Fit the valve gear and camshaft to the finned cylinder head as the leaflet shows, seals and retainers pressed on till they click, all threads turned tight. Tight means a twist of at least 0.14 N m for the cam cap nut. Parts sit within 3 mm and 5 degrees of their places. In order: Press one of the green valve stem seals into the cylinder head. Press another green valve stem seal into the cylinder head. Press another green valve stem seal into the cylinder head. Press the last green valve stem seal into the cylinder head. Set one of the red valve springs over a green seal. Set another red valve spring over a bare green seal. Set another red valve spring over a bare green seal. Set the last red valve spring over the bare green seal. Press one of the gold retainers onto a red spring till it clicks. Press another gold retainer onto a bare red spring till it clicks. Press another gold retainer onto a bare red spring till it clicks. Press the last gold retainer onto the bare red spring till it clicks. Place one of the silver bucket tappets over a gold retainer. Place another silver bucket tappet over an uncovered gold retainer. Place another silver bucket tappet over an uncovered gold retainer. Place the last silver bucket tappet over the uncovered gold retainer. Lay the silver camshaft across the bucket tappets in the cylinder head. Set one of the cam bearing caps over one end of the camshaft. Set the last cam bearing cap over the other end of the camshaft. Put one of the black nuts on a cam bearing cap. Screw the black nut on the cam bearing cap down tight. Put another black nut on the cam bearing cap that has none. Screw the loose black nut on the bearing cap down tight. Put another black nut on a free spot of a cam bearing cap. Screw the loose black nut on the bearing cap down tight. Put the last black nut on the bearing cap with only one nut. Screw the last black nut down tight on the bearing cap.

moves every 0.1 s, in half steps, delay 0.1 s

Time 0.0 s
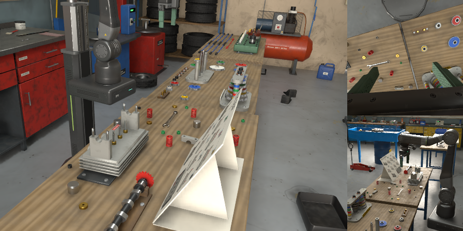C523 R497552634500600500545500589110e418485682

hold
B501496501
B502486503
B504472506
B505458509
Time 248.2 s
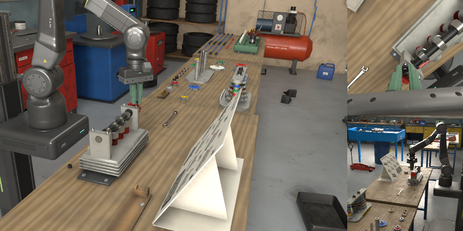C523 R473604515500600501417501444012e405487536

hold
R500500500
R502500500
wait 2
R498500500
hold
R498502500
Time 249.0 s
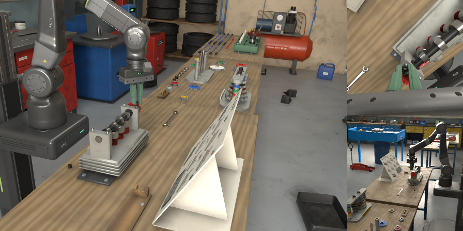C523 R474604515500600501417501444012e405487536

R498508502
R498514502
R498514502
R498512502
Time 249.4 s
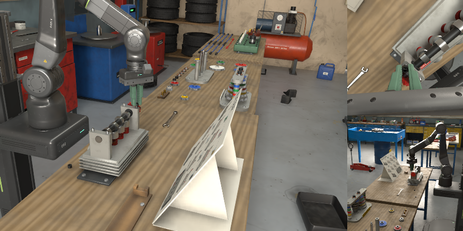C523 R473606515500600501417501444012e406488536

hold
R498506502
R498506502500500500500
hold
R500506502500524500500
R500504502500568500500
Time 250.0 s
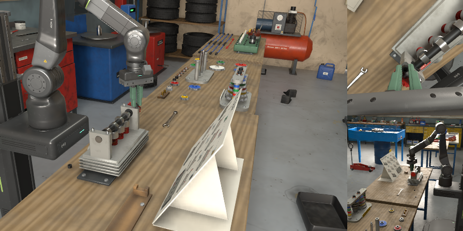C523 R473606515500600500416500445012e407488536

R500502502500600500500
R500502502500612500500
R500502502500614500500
R500502502500614500500
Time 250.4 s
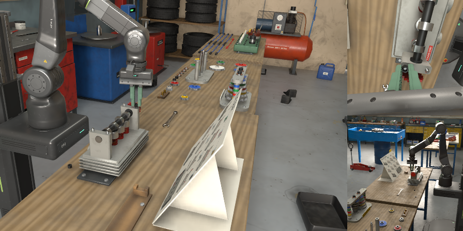C523 R473606515500600500403500523012e406488536

R500502500500614500500
R500502500500614500500
R500502500500614500500
R500502500500614500500
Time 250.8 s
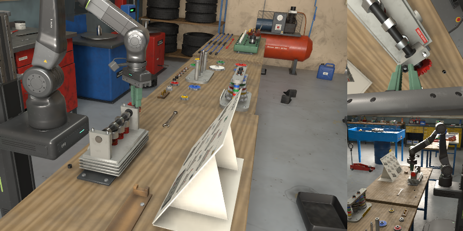C523 R473607515500600500442500582012e407488536

R500502500500616500500
R500502500500616500500
R500502500500614500500
R500502500500614500500
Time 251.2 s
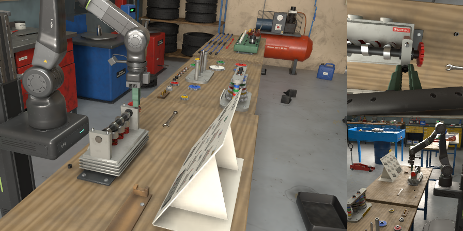C523 R473607514500600499531501595012e407488536

R500502500500614500500
R500504500500614500500
R498504500500614500500
R498504500500614500500
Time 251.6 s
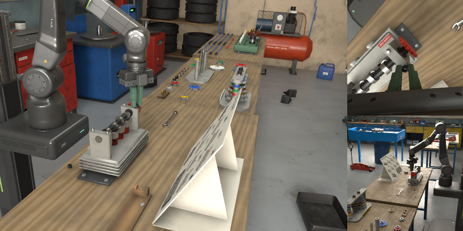C523 R473607514499600500586501550012e407488536

R498504500500614500500
R498504500500614500500
R498504500500616500500
R498504500500616500500
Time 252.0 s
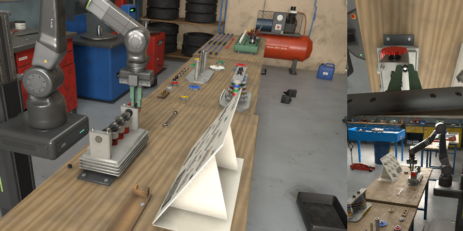C523 R473607514500600500592501461012e407488536

R498504500500614500500
R498504500500614500500
R498504500500590500500
R498504500500546500500
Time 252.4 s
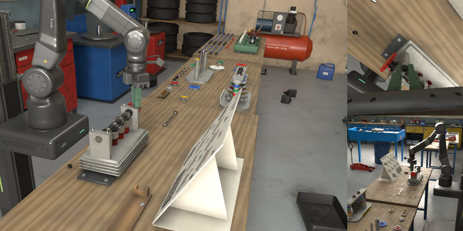C523 R473607514500600500539501408012e407488536

hold
hold
R500500500
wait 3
R500500500500500500510
R500500500500500500507
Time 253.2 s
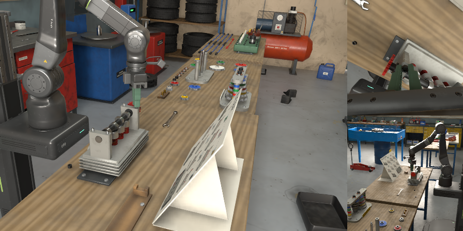C523 R473607514500600500534501406012e407488536

hold
hold
R498500500500496500500
R498500500500462500500
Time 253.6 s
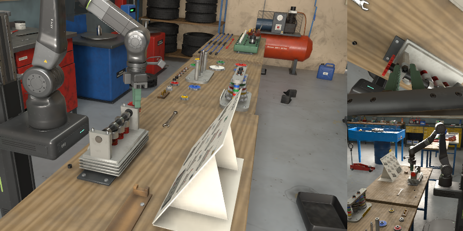C523 R474607514500600500534501406019e407488536

R498500500500416500500
R500500502500388500500
R500500502500382500500
R500498500500382500500
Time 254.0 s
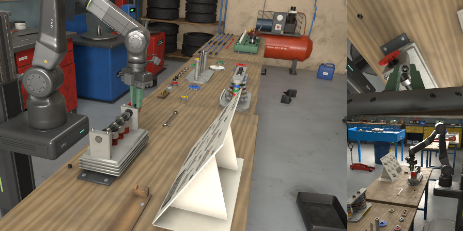C523 R474607515499600500582501443019e407488536

R498498500500382500500
R498500500500380500500
R498500500500380500500
R498500500500380500500
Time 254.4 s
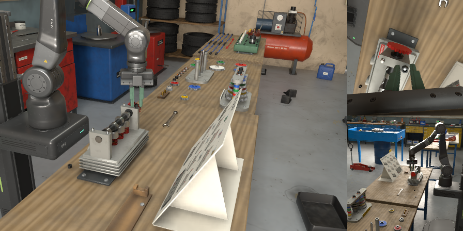C523 R474607515500600500593501537019e407488536

R498498500500382500500
R500500500500382500500
R500500500500380500500
R498500500500380500500
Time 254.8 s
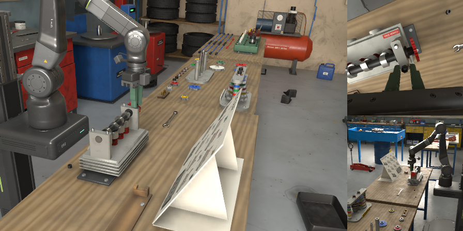C523 R474607515500600500531500595019e407488536

R498498500500382500500
R498498500500382500500
R498500500500382500500
R498500500500380500500
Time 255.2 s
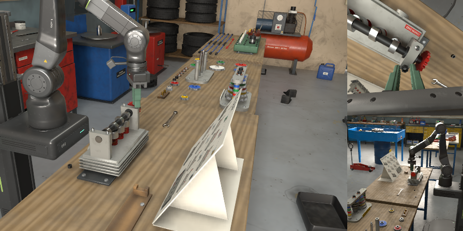C523 R473607515500600500457500590019e407488536

R500500500500380500500
R500500500500382500500
R498500500500382500500
R498498500500380500500
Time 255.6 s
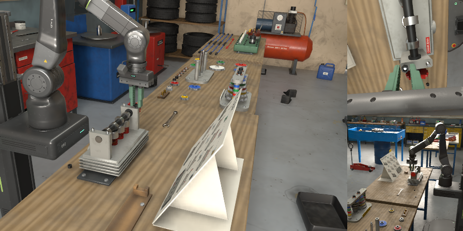C523 R474607515500600500403500525019e407488536

R500498500500380500500
R500500500500382498500
R500500500500384498481
R498498500500420500500
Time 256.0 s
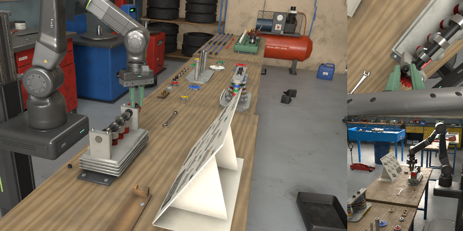C523 R474607515500600501418501442019e407488536

R498498500500466500500
hold
hold
R500500500
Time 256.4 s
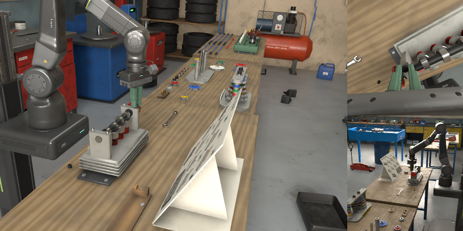C523 R473607515500600501436501423012e407488536

R500500500500504500500
R500500500500540500500
R500500500500586500500
R500500500500612500500
R500500500500618500500
